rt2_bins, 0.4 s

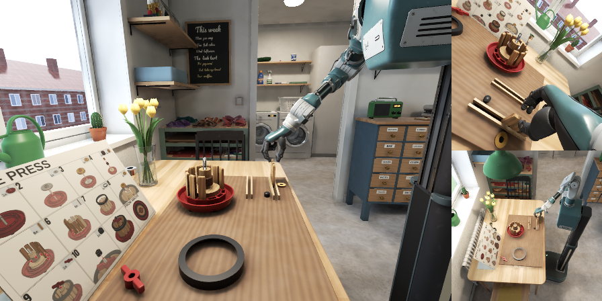R 335 -263 886, 0 1 -100, 98 21 0, 19, tips 15 30 124, 24 64 125, 6 64 125, -10 41 66, -21 39 60. Base. Camera 254 612 1136, 31 -92 -24, -95 -31 -1

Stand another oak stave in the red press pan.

0 127 134 111 128 128 126 203 128 128 128 128 128 128 128 128 128 128 128 128 128 128 128 128 128 128
